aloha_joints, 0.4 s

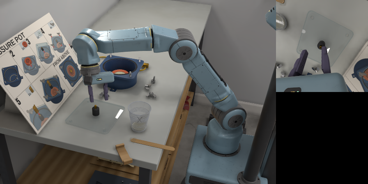R joints -31 31 -11 63 -10 110 43, 537 299 75, -19 29 -94, 84 54 -1, 40. Torso joints 255. Camera 132 1173 732, 22 -81 -55, -96 -29 3
[-0.548, 0.549, -0.193, 1.107, -0.173, 1.914, 0.748, 0.55, 0.255]

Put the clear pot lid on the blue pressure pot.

[-0.606, 0.576, -0.244, 1.063, -0.256, 1.861, 0.844, 0.55, 0.255]
